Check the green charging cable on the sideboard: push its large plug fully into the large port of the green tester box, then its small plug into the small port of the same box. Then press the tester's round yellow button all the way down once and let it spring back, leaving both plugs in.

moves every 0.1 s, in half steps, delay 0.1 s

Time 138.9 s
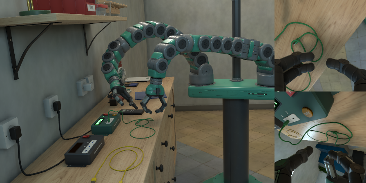C513 R480593608533560427565541564066t500476646i512596634m488524647e497511686 L514606598485599495595515527021t500520629i512481630m488482631e579528632

hold
hold
L500502500
hold
hold
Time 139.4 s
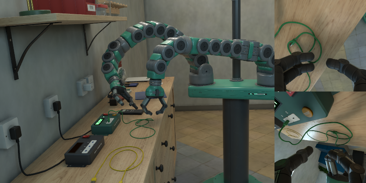C513 R480593608533560427565541564066t500476646i512596634m488524647e497511686 L514607598488599494596513524021t500520629i512481630m488482631e578530632

L498508501499502498500m500501500
L496514499501504496500t500498499i500502499m500502499
L495522497502506493500t500499500i500501500m500501500
L496522501502506493500t500498499i500502499m500502499
L499528504503504495500
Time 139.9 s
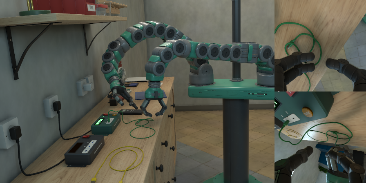C513 R480593608533560427565541564066t500476646i512596634m488524647e497511686 L513610598490599495597511522019t500519629i512482630m488483630e576538631

L501524504t500500501i500500501m500500501e498524494
L500520500t500499500i500501500m500501500
L498510501
Lt500500501i500501500m500499500
Lt500500501
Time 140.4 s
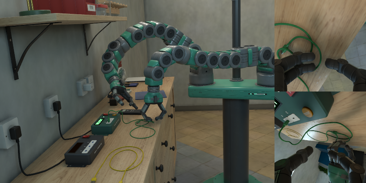C513 R480593608533560427565541564066t500476646i512596634m488524647e497511686 L513615599492600496598508520017t500517629i512483630m488484630e575546630

Lm500499501
L500500500
hold
L500504500
L500508500
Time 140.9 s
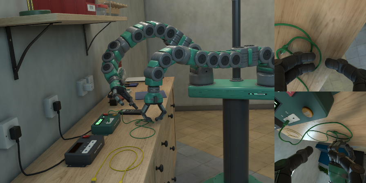C513 R480593608533560427565541564066t500476646i512596634m488524647e497511686 L513615599492600496598508520017t500517630i512484630m488483631e575545630

L500510500
L500510500
L500510500
L500510500
L500500500
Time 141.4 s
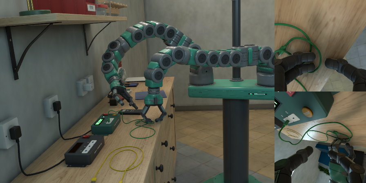C513 R480593608533560427565541564066t500476646i512596634m488524647e497511686 L513617599492600496598508520017t500517629i512484630m488483631e575545630

Lt500501501i500500501
hold
hold
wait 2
Lt500498501i500503500m500503500
Lt500495501i500505500m500506500
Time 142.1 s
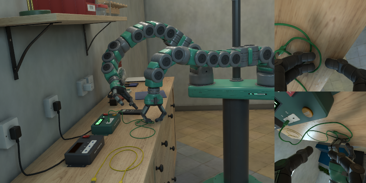C513 R480593608533560427565541564066t500476646i512596634m488524647e497511686 L513617599492600496598508520017t500517629i512484631m488483631e575545630

Lt500495500i500505500
Lt500496500i500505500m500506500
Lt500496500i500506500m500506500
Lm500506500
Lt500496499i500506499m500506499
